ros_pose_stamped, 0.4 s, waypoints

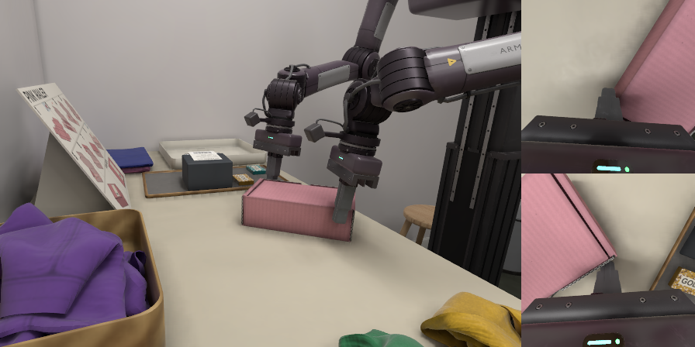R 465 -122 54, 13 5 -99, 39 -92 0, 0. L 433 110 56, 14 -3 -99, -23 -97 -1, 0. Base. Camera 793 573 290, -38 -88 -27, -92 39 4
right_pose: {position: {x: 0.4655, y: -0.1221, z: 0.0542}, orientation: {x: -0.977, y: -0.200, z: -0.069, w: 0.014}}
right_gripper: {position: 0.0000}
left_pose: {position: {x: 0.4334, y: 0.1101, z: 0.0556}, orientation: {x: 0.991, y: -0.114, z: 0.071, w: 0.005}}
left_gripper: {position: 0.0000}
base: {forward: 0.0000, left: 0.0000, turn_left: 0.000}

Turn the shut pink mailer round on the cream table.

right_pose: {position: {x: 0.4943, y: -0.1149, z: 0.0544}, orientation: {x: -0.970, y: -0.235, z: -0.067, w: 0.016}}
right_gripper: {position: 0.0035}
left_pose: {position: {x: 0.4029, y: 0.1010, z: 0.0555}, orientation: {x: 0.995, y: -0.071, z: 0.071, w: 0.002}}
